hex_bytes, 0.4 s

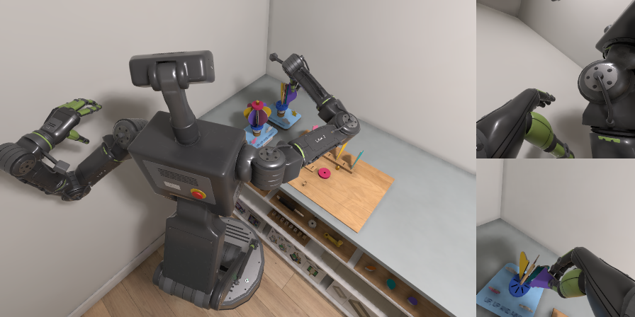R 231 676 923, -6 99 13, 67 -6 74, 0, tips 15 39 125, 24 56 126, 7 54 126, -10 40 63, -22 40 56. L -480 506 547, 9 71 69, -41 66 -63, 96, tips 15 12 123, 21 -106 124, 4 -106 125, -13 -107 122, -28 -104 102. Base. Camera 879, -3 79 62, 100 4 0

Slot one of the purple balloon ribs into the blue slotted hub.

8427F584481C801772FF2800800800800800800800800800800800800800800800800800800800800800000800800800800800800800800800800800800800800800800800800
